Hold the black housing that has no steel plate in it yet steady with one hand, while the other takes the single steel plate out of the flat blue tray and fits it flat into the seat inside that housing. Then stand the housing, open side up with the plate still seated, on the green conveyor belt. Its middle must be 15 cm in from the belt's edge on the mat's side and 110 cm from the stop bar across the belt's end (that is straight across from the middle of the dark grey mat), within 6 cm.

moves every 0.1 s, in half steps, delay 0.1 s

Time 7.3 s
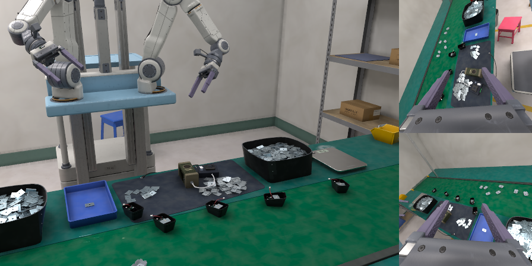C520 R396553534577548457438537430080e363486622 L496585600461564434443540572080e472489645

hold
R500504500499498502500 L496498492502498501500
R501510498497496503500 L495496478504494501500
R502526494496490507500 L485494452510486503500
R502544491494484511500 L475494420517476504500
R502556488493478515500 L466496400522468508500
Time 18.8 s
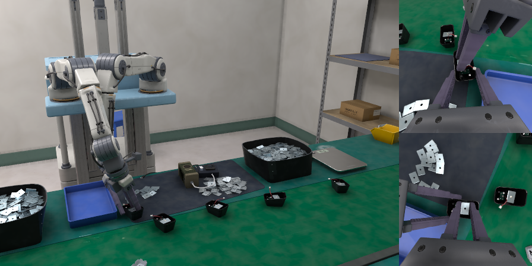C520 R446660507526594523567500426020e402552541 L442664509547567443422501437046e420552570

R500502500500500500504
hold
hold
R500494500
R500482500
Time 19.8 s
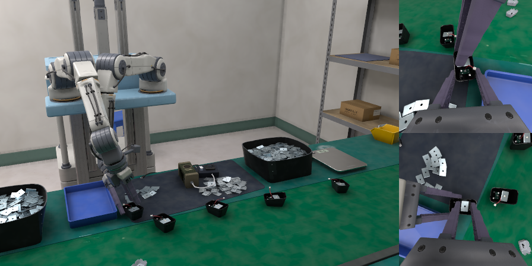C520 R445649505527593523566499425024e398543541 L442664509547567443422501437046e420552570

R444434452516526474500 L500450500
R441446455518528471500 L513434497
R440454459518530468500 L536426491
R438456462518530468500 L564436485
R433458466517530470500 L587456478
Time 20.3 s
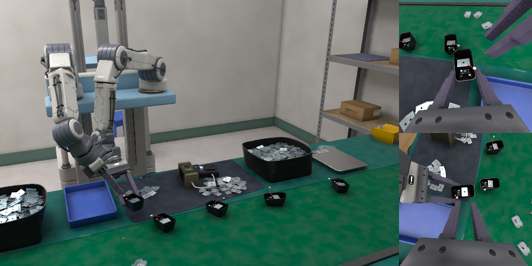C520 R435637497547585526552497415024e386540537 L443654508547567443422500437046e422543572

R430458466517528473500 L603476475
R428460467516526474500 L610490473
R436464471512522479500 L611496472
R448474478510516485500 L611502472
R467482486505508491500 L612504473
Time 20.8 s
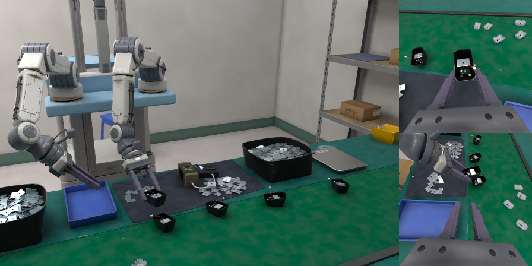C520 R419628490568570523532499405024e368539533 L466648502547568443422501437046e440539570

L612506473
R494496498 L612506473
L612508473
L612510473
L611512475
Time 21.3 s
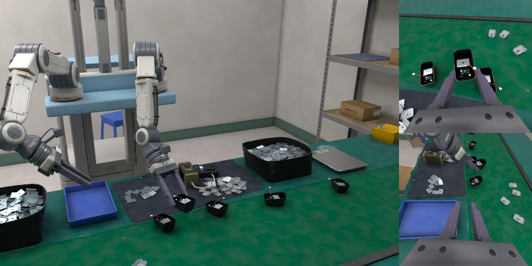C520 R416627488571567522530500405024e367540533 L487650497547568443422500437046e454542569

R500500500 L610516473
L610520473
L604528474
L594536476
L572544481
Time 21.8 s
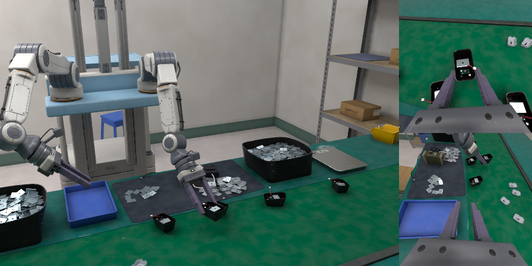C520 R416627488570567522530500405024e366540533 L510654491547568443422500437046e468551569

L546550488
L522546495
L508536499
L503522500
hold
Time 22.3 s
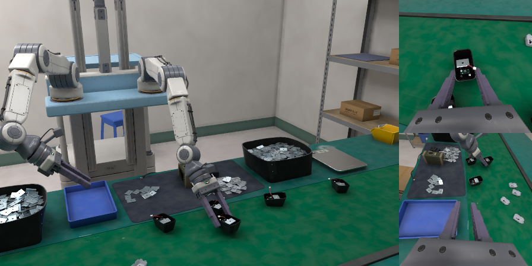C520 R416627488570567522530500405024e367540533 L520663488547568443422500437046e474564569

hold
hold
hold
L498502499
L498506499
L500508500
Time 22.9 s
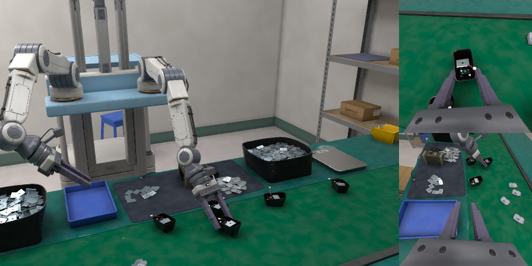C520 R416627488570567522530500405024e367540533 L520665488547567443422500437046e474565569

L500510500
L500508500
L499512502
L500500500
hold
hold
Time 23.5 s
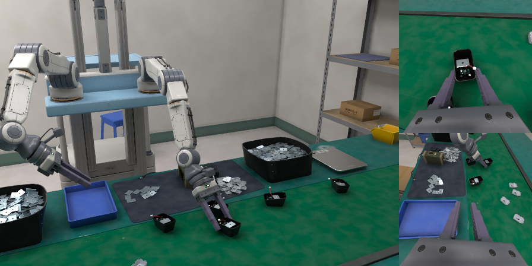C520 R416627488571567522530500405024e367540533 L520665488547567443422501437046e474566569

hold
hold
hold
L499500502500500500510
hold
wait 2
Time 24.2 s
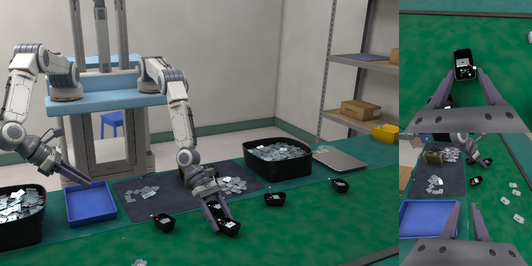C520 R416627488570567522530500405024e367540533 L520665488547567443422500437055e474566569

L497494503
L492482509
L484460520
L472432534
L466406542
L465390543
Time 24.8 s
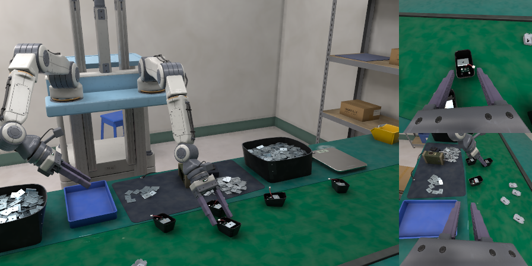C520 R416627488570567522530500405024e367540533 L517660491547567443422500437055e473558570

L471396536
L478420526
L488450518
L494474511
hold
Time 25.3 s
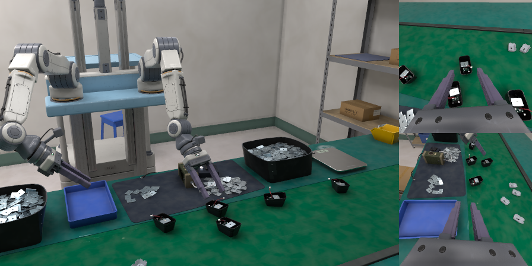C520 R416627488570567522530500405024e367540533 L512640498547567443422500437055e469536574

hold
hold
hold
hold
hold
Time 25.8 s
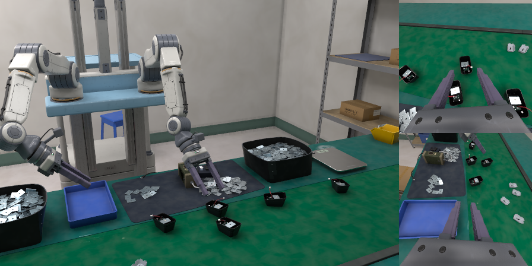C520 R416627488570567522530500405024e367540533 L511640499547567443422500437055e469536574

hold
hold
hold
hold
hold
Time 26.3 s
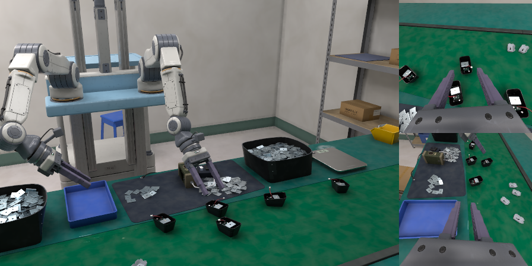C520 R416627488570567522530500405024e367540533 L511640498547567443422500437055e469536574

done
